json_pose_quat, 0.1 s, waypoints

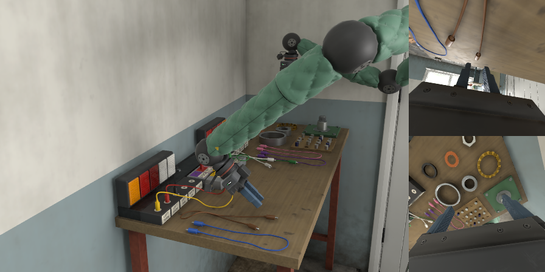R 888 5 255, 0 0 -100, 0 -100 0, 110. L 427 791 59, -60 -38 -70, 53 -85 0, 28. Camera -274 1626 604, 71 -64 -30, -67 -74 -3
{"right": {"position": [0.888, 0.005, 0.255], "rotation": [0.001, 1.000, 0.000, -0.001], "gripper": 0.110}, "left": {"position": [0.427, 0.791, 0.059], "rotation": [0.108, 0.888, 0.251, -0.370], "gripper": 0.028}}

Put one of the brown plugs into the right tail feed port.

{"right": {"position": [0.887, 0.005, 0.256], "rotation": [0.001, 1.000, 0.000, 0.000]}, "left": {"position": [0.425, 0.790, 0.051], "rotation": [0.105, 0.887, 0.252, -0.374]}}
